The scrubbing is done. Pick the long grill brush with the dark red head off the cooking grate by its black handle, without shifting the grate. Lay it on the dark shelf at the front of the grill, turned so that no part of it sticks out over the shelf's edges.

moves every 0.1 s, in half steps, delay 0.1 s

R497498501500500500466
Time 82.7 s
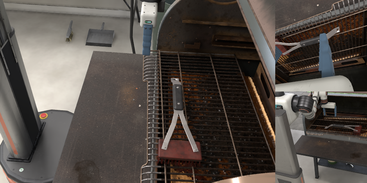C543 R513622446500600500506500600096e451588458

R502500490498486499500
R511504474493464497500
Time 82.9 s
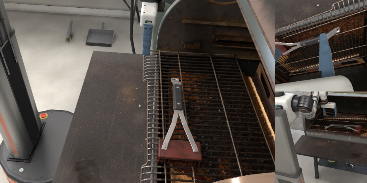C543 R513622446500600500505500600094e451588458

R516506463490452498500
R515506461490448498500
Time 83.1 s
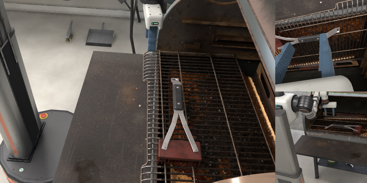C543 R515623442501600497488503599062e451588456

R514506462489448495500
R515506465489448495500
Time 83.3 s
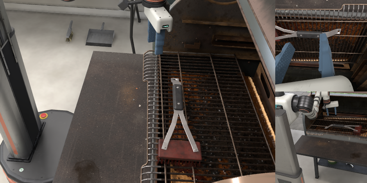C543 R517624438502600494469506595062e452587454

R513506469489448495500
R513504469489448495500
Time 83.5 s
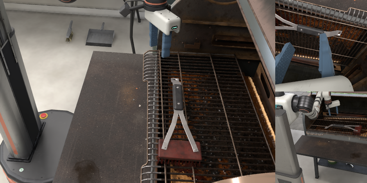C543 R519624434505599491451511586062e452588452

R513504469490448498500
R513506469490448498500
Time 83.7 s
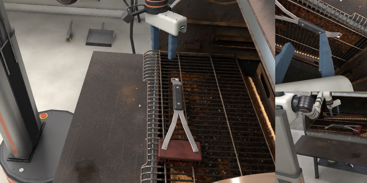C543 R520625430508599488435514574062e452588451

R515506470489448495500
R513506469489448495500
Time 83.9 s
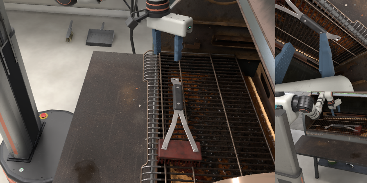C543 R522626426512598487421517559062e453588448

R513506469491448496500
R514508467491448496500
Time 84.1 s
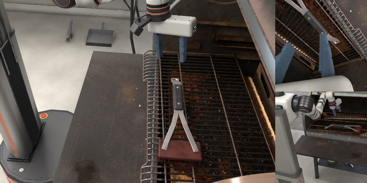C543 R524627423516598486411520541062e452589447

R516510468491452496500
R515512470491458496500
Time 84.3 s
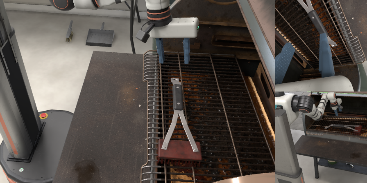C543 R526628419520597486405522522062e452589444

R511508479494472498500
R503504493498488499500
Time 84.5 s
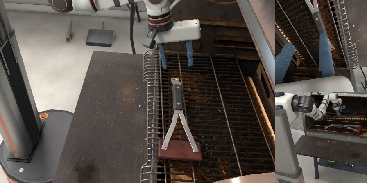C543 R528630415522596486403524508062e452589441

hold
hold
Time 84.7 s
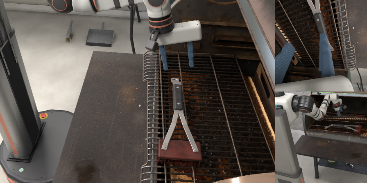C543 R528630415523596487403524505062e452589440

hold
hold
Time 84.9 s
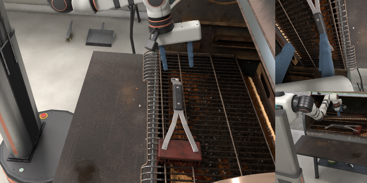C543 R528630415523596487403524505062e452589440

hold
R497496503
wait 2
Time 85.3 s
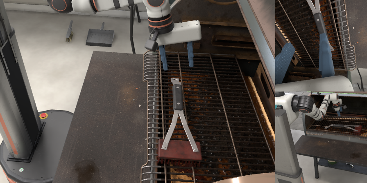C543 R528630415523596487403524505062e452589440

hold
R498500504
R498508504e500510500
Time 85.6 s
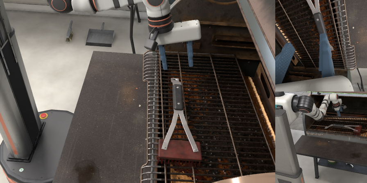C543 R528629415523596487403524505062e452589440

R497520501e500524500
R497534501e500536500
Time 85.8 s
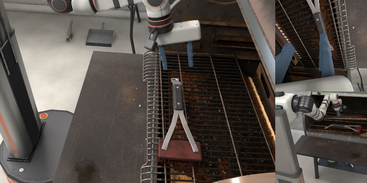C543 R528630415523596487403524505062e452590440

R499546502e498542499
R499552502e498544499
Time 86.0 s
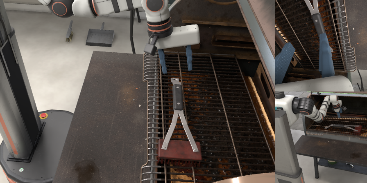C543 R528633415523596487403524505062e452594440

R499548502e498544499
R497540503e500542500
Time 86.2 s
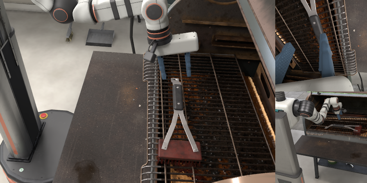C543 R528640415523596487403524505062e451599440

R497536503e500540500
R499538502e500540500
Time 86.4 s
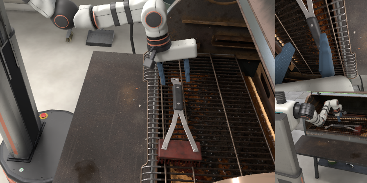C543 R528645415523596487403524505062e451604440

R499540502e500542500
R499538502e500542500
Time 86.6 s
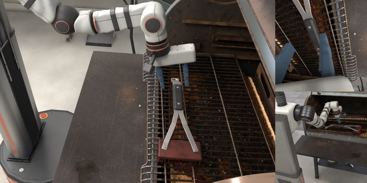C543 R528650415523596487403524505062e451608440

R497540501e500542500
R497534501e500540500
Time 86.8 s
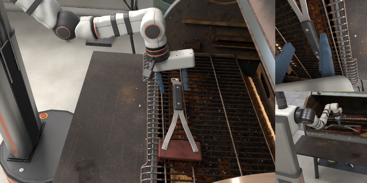C543 R528654415523596487403524505062e451613440

R499522502e502534501
hold
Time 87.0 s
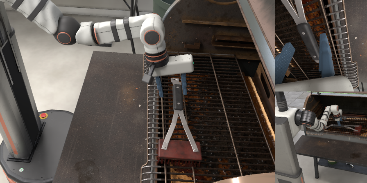C543 R528659415523596487403524505062e451617440

hold
hold
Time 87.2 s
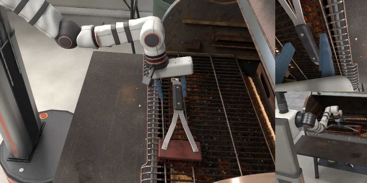C543 R528660415523596487403524505062e452620440

hold
hold
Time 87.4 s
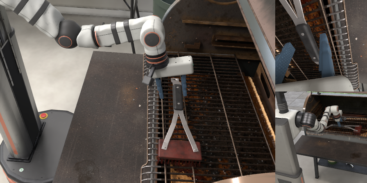C543 R528659415523596487403524505062e452619440

R512520498
R527540494
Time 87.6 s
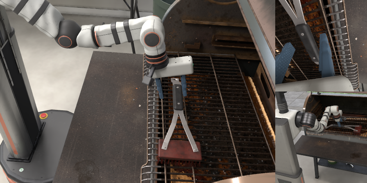C543 R528659415523596487403524505062e452619440

R534546493
R531544494
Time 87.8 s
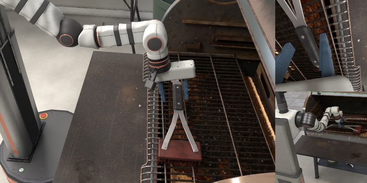C543 R531664414523596487403524505062e454617440

R521536496499500497500
R514528497
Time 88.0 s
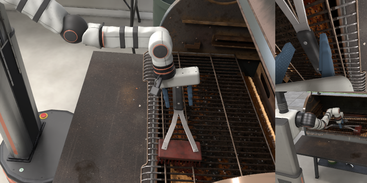C543 R535669413522597487403523505062e457613439

R506514501
hold
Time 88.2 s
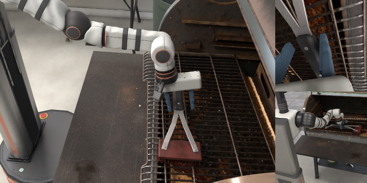C543 R536672413523596486403524505062e460610439

hold
hold
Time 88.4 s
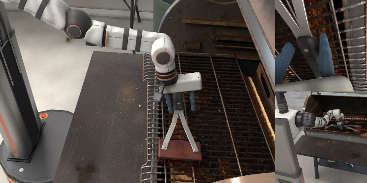C543 R537673413523596486403524505062e460609439

R499500502500500500460
R499500502500500500460
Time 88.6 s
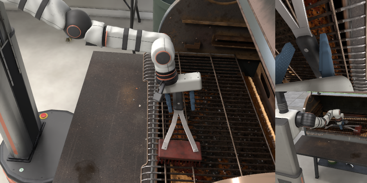C543 R537673413523596486403524505062e460610439

R497498501500500500460
R497498501500500500460
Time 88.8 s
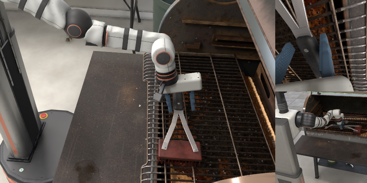C543 R537673413523596486403524505060e460609439

R497498501500500500461
hold
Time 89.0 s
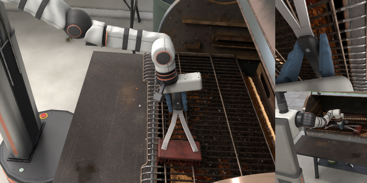C543 R537673413523596486403524505037e460609439

R497486501
R497462501
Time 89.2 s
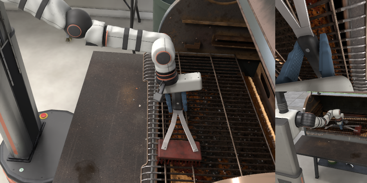C543 R537673413523596486403524505036e460609439

R491438505
R474420510
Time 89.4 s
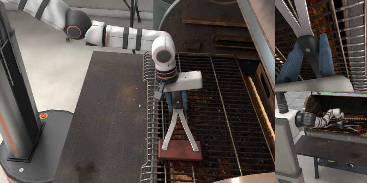C543 R537670413523596487403524506036e459610439

R469430511498500499500
R481464505
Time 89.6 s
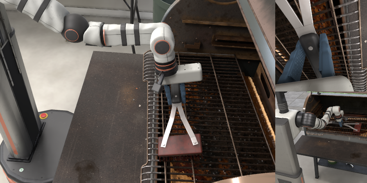C543 R534662413523596487403524506033e457614439

hold
hold
